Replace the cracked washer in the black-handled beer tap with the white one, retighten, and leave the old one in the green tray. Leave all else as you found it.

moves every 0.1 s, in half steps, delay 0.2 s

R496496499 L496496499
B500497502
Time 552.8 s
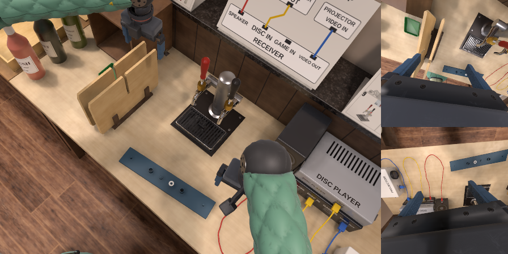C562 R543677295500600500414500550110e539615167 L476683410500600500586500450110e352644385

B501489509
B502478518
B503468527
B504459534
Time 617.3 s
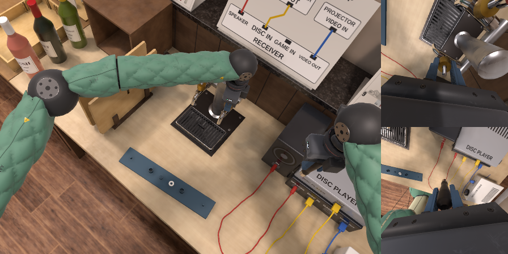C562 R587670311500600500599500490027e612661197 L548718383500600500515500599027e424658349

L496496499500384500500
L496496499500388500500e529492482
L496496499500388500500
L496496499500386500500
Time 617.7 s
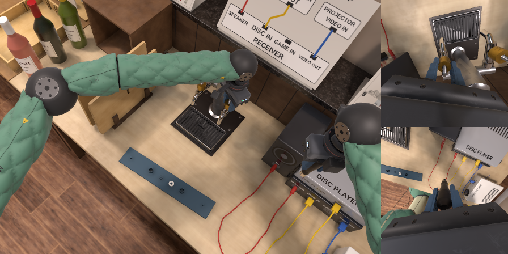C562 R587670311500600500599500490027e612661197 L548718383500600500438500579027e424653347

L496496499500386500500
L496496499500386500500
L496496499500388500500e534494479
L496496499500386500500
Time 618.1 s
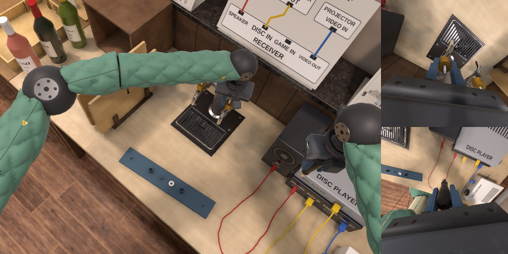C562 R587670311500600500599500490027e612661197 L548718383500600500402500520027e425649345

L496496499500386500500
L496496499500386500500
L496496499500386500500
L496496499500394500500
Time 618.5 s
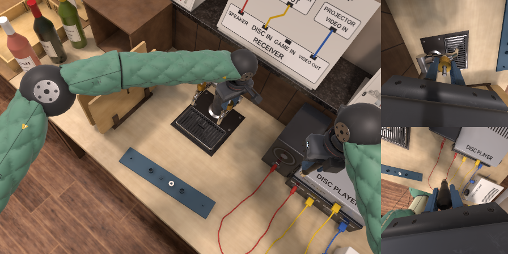C562 R587670311500600500599500490027e612661197 L548718383500600500418500443027e427644342

L496496499500430500500
L496496499500472500500
hold
hold
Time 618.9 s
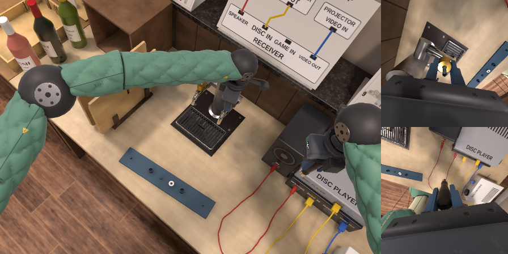C562 R587670311500600500599500490027e612661197 L548718383500600500465500406027e429640338

L496496499500500500511
hold
hold
hold
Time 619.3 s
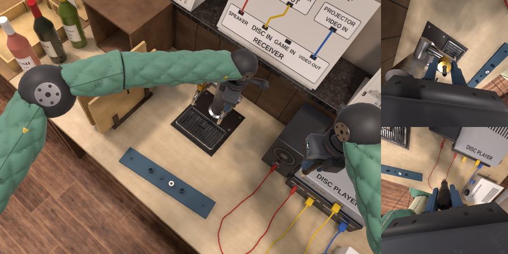C562 R587670311500600500599500490027e612661197 L547718383500600500465500406038e429640338

L497496497500508500500
L497496497500544500500e520530503
L496498499500586500500
L498498500500608500500
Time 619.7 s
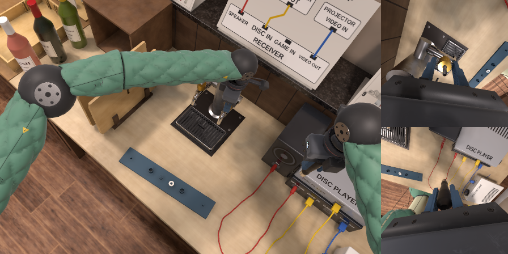C562 R587670311500600500599500490027e612662197 L547718383500600500454500411038e429640339

L498498500500612500500
L497496497500614500500
L497498495500616500500
L497496497500616498500
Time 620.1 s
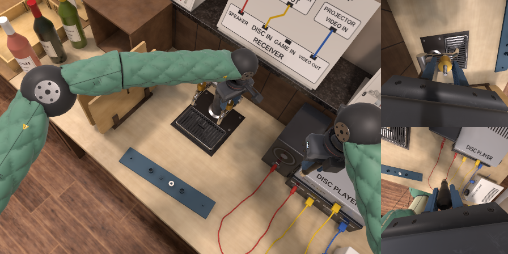C562 R587670311500600500599500490027e612662197 L548718383500600500409500459038e427644342

L497496497500614500500e518540509
L496496499500612500500
L499498498500612500500
L496500499500612500500
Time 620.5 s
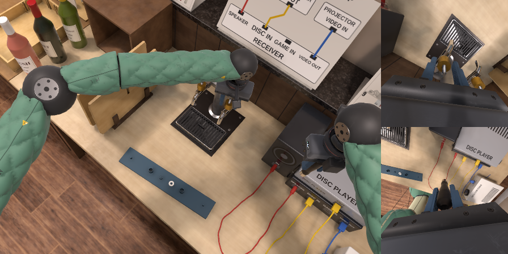C562 R587670311500600500599500490027e612662197 L547718383500600500408500539038e425650345

L497496497500614500500
L497496497500612500500
L497496497500612500500e520538503
L496496499500616500500
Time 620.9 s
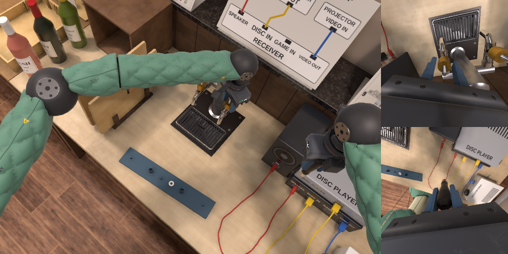C562 R587670311500600500599500490027e612661197 L547718383500600500463500593038e424654348

L496496499498614500500
L496498499498616500500e521534499
L498498500500614500500
L497496497500612500500
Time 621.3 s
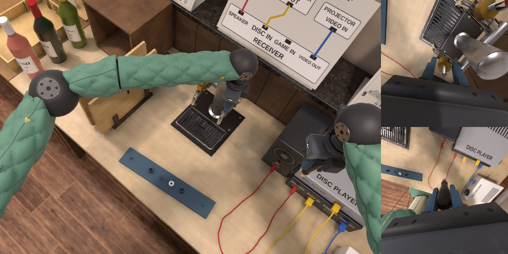C562 R587670311500600500599500490027e612662197 L547718383500600499551501586038e424660350

L497496497500614500500
L497496497500616500500
L499498498500614500500
L497498497500616500500
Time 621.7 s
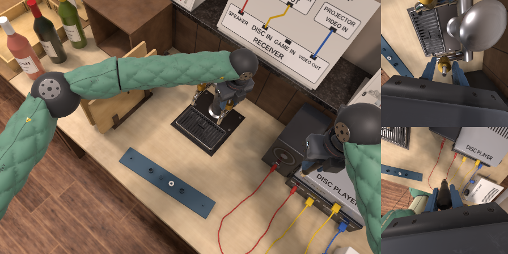C562 R587670311500600500599500490027e612662197 L547718383500600500597500524038e423663351

L497498497500614500500e519526497
L496496499500614500500
L498496500500608500500
L499496498500570500500
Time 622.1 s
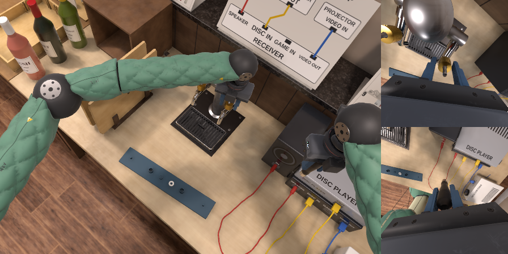C562 R587670311500600500599500490027e612662197 L547718383500600500589500455038e423666352

L497498497500528500500
hold
hold
L496496499500500500462
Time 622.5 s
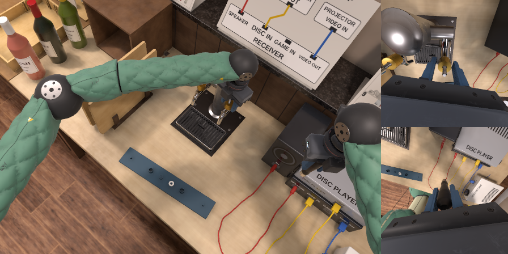C562 R587670311500600500599500490027e612662197 L547718383500600500564500423038e423668352

hold
L499496498
hold
hold
hold
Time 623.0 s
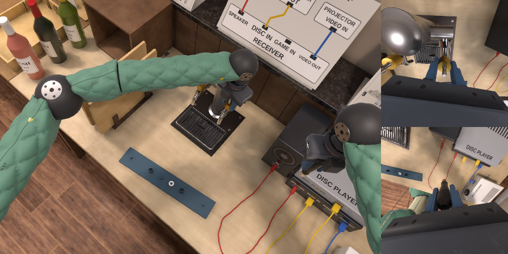C562 R587670311500600500599500490027e612661197 L548718383500600500564500423028e423668352

L496496499500492500500
L496496499500456500500
L496496499500414500500
L496496499500390500500e522494487
L496496499500386500500
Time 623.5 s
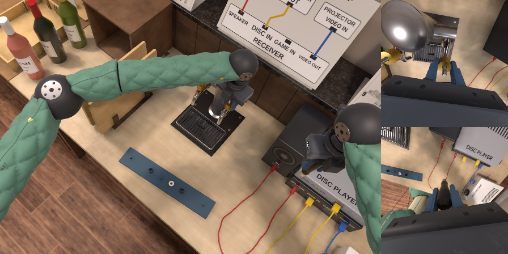C562 R587670311500600500599500490027e612661197 L547718383500600500583500445028e423667352

L496496499500384500500
L496496499500386500500
L496494499502386500500
L496494499502386500500
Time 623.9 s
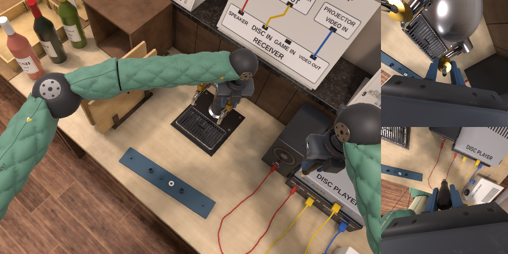C562 R587670311500600500599500490027e612661197 L548718383500600499598500521028e424663351

L496494499500386500500
L496494499500384500500e525492483
L496494499500384500500
L496494499502386500500
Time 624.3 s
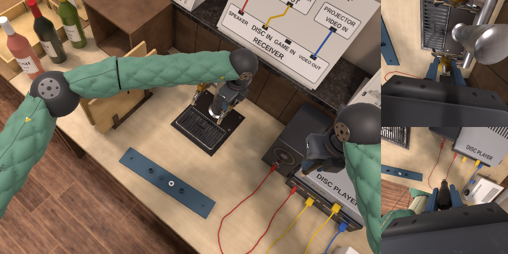C562 R587670311500600500599500490027e612661197 L548718383500600499552500586028e424660350

L496494499502386500500
L496494499500388500500
L496494499500388500500
L496494499500386500500e529490482
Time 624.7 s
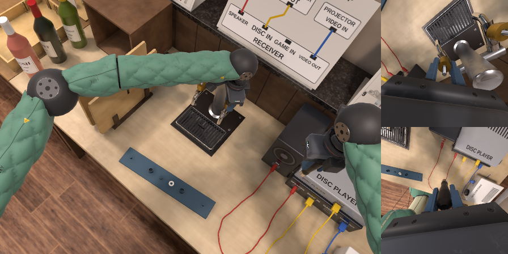C562 R587670311500600500599500490027e612662197 L548718383500600500474500597028e424656349

L496494499500384500500
L496494499500386500500
L496492499500384500500
L496492499500386500500
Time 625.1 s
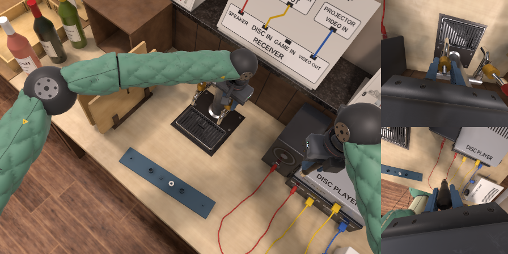C562 R587670311500600500599500490027e612661197 L548718383500600500413501549028e425651346

L496492499500386500500
L496492499500384500500
L496492499500384500500e535490476
L496492499500388500500
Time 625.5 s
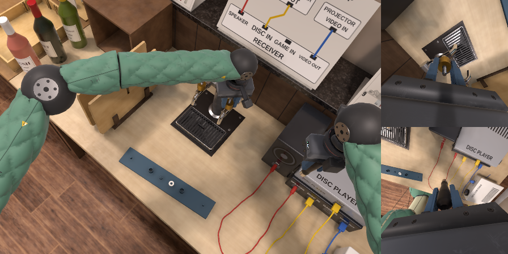C562 R587670311500600500599500490027e612661197 L548718383500600500405500470028e426646343

L496494499502386500500
L496496499501394502500
L499492498500430500500
L499488498
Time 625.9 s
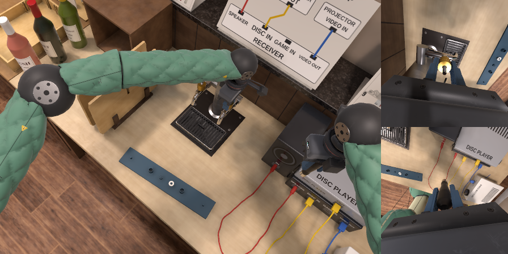C562 R587670311500600500599500490027e612661197 L547717383500600500453500412028e429640339

L496488499
hold
hold
hold
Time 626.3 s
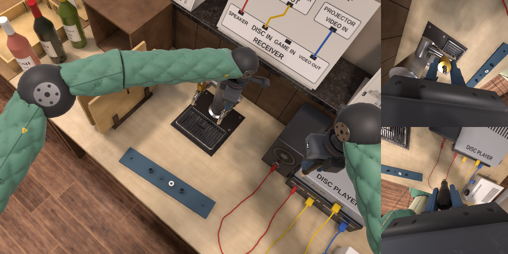C562 R587670311500600500599500490027e612661197 L548716383500600500465500406028e429639338

L497472497
L497450497
L496432499
L495434497500504500500
L485442492500522500500
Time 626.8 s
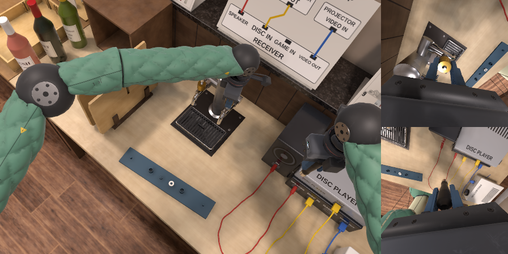C562 R587670311500600500599500490027e612661197 L548710383500600500465500406028e428636337

L472456487500548500500
L460474480500578500500
L450488475500598500500
L445496472500610500500e455514532
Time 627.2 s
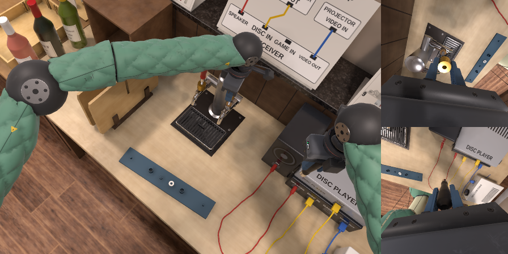C562 R587670311500600500599500490027e612661197 L544700381500600500444500417028e422632338

L444500470500612500500e455518534
L444504468500612502500e455524534
L444510470500612502500e454532536
L442516469500612500500e452536538
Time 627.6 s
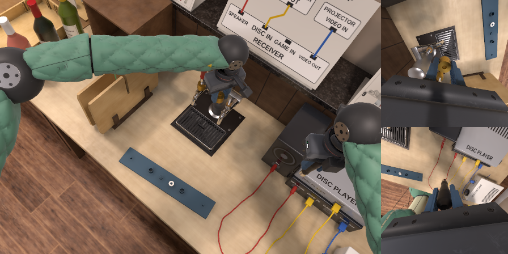C562 R587670311500600500599500490027e612661197 L534700376500600501402500479028e408632345

L440524469498610500500e449542539
L436532468498612500500e449546539
L436538468500612502500
L436544466500614500500
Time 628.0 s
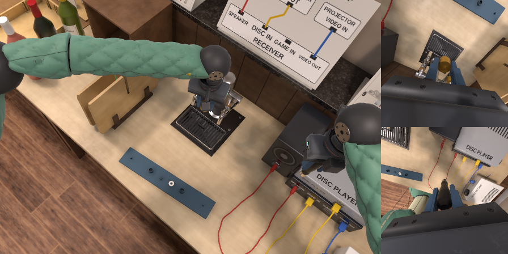C562 R587670311500600500599500490027e612662197 L522704370500600500417500555028e394637352

L437546464500612500500
L436548466498612500500
L436548466500612502500e456558528
L436548468500610502500e457554524
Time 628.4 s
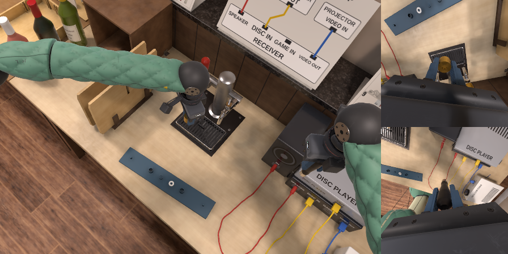C562 R587670311500600500599500490027e612662197 L509714363501600500482500598028e381648359

L434546465500612500500e453556524
L434546465498614500500e455560522
L434548465500614500500e454560520
L436548466500612502500e457556516
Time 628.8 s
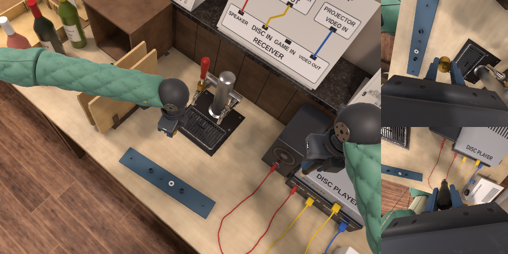C562 R587670311500600500599500490027e612662197 L498723358500600500548500588028e372654363

L436546466500612502500e457556514
L436548466500612502500e456556512
L436550466500610500500e454554509
L442562469498600500500e459556508
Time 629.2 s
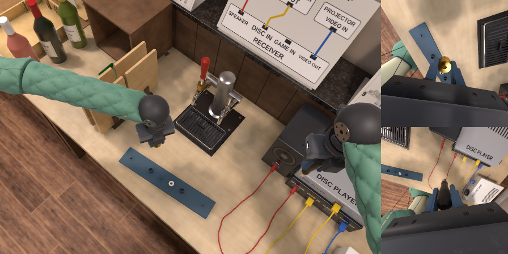C562 R587670311500600500599500490027e612662197 L485733351500600500597500526028e360665366

L449574473498590500500e467562508
L467570484500556502500e488552507
L485554492500524500500e505540505
L497528495500506500500
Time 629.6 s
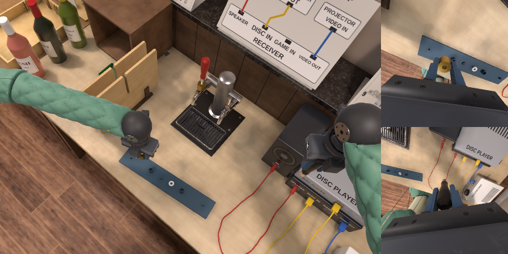C562 R587670311500600500599500490027e612662197 L473748344500600500587500451028e349678367

L499508498
hold
L496496499
L497500497
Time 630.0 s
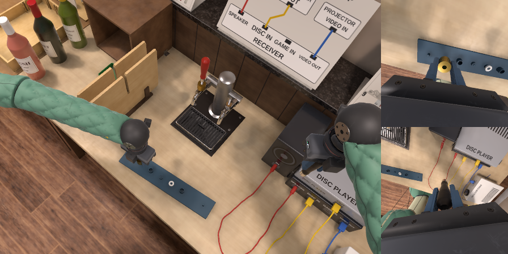C562 R587670311500600500599500490027e612662197 L472754344500600500584500446028e350680368

L499518498
L501534496
L501538496
L499528498
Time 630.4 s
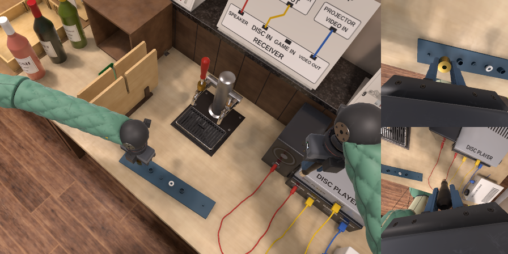C562 R587670311500600500599500490027e612662197 L472755344500600500585500447028e350681368

L497514497
hold
hold
hold
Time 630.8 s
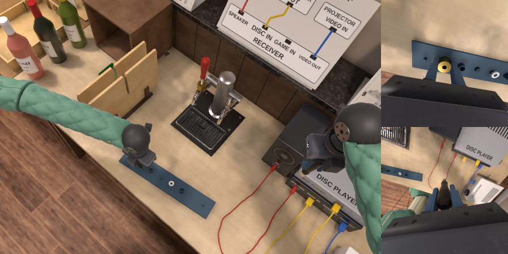C562 R587670311500600500599500490027e612662197 L473762343500600500585500447028e351684368

L498500500500502500511
hold
hold
hold
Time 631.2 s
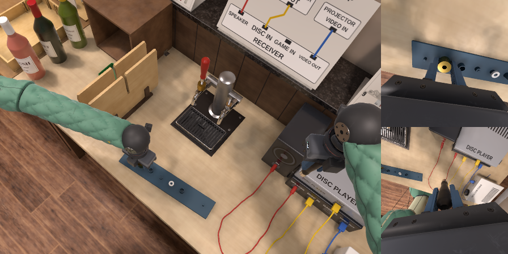C562 R587670311500600500599500490027e612662197 L473762343500600500584500446039e351684368

L497492497
L497470497
L498442500
L505420503e509460496
